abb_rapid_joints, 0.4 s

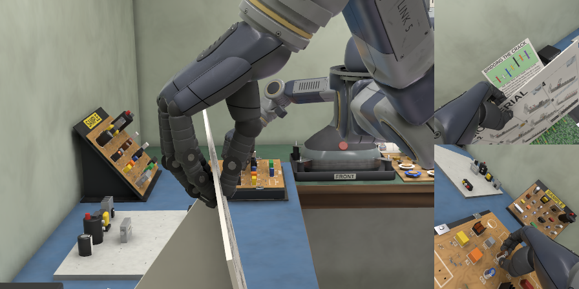R joints 82 78 -93 66 116 -58 -60, 497 -477 61, 6 5 -100, 84 53 8, 11, tips 15 34 124, 24 61 126, 6 59 125, -10 43 56, -22 42 51. L joints 104 102 -39 34 85 -110 -46, 170 714 378, -3 -10 -99, -97 -24 5, 0, tips 15 -39 123, 21 -52 125, 5 -50 124, -12 -49 122, -28 -50 109. Torso joints 535. Base. Camera 7 1209 531, 30 -93 -22, -95 -30 -3
T_ROB_R: MoveAbsJ [81.6,78.0,-92.7,65.6,116.1,-57.8,-60.2], vmax, fine, tool0;
T_ROB_R: g_MoveTo 10.9;
T_ROB_R: Set_thumb [15.3,33.8,124.1];
T_ROB_R: Set_index [23.8,60.7,125.9];
T_ROB_R: Set_middle [6.4,58.8,125.3];
T_ROB_R: Set_ring [-10.2,42.6,56.1];
T_ROB_R: Set_little [-22.0,42.0,50.9];
T_ROB_L: MoveAbsJ [103.8,101.8,-39.4,33.8,84.9,-109.9,-45.7], vmax, fine, tool0;
T_ROB_L: g_MoveTo 0.0;
T_ROB_L: Set_thumb [15.2,-39.4,123.5];
T_ROB_L: Set_index [21.0,-51.6,124.5];
T_ROB_L: Set_middle [4.6,-50.3,124.1];
T_ROB_L: Set_ring [-12.2,-49.2,121.8];
T_ROB_L: Set_little [-27.9,-49.7,109.4];
Set_torso [535.3];
Set_base [0.0,0.0,0.0];

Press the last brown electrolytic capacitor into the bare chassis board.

T_ROB_R: MoveAbsJ [81.7,77.8,-92.7,65.5,116.1,-57.8,-60.3], vmax, fine, tool0;
T_ROB_R: g_MoveTo 22.6;
T_ROB_R: Set_thumb [15.3,27.6,124.1];
T_ROB_R: Set_index [23.8,67.5,125.8];
T_ROB_R: Set_middle [6.3,66.5,125.1];
T_ROB_R: Set_ring [-10.2,41.6,58.1];
T_ROB_R: Set_little [-21.5,41.7,51.2];
T_ROB_L: MoveAbsJ [103.8,101.8,-39.4,33.8,84.9,-109.9,-45.6], vmax, fine, tool0;
T_ROB_L: Set_thumb [18.0,-72.4,105.5];
T_ROB_L: Set_index [18.6,-26.8,109.7];
T_ROB_L: Set_middle [5.0,-40.2,118.6];
T_ROB_L: Set_ring [-11.8,-46.9,120.7];
T_ROB_L: Set_little [-27.8,-49.7,109.4];
Set_base [-0.1,-0.2,0.0];
